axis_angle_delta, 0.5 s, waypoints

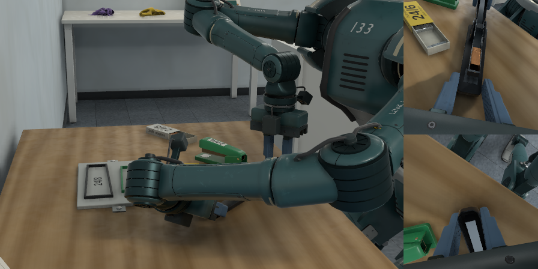R 228 -58 20, -1 1 -100, -71 70 1, 28. L 411 129 16, -60 -62 -51, -72 70 0, 33. Base. Camera 613 1060 445, -18 -94 -29, -98 19 1

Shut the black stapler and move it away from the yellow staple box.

right position: 3.0 3.0 9.5; rotation: -0.71 0.70 0.01 31.6; gripper: 2.4
left position: 0.0 0.0 0.0; rotation: -0.15 0.35 -0.92 0.2; gripper: 2.0
base: 0.0 0.0 0.0
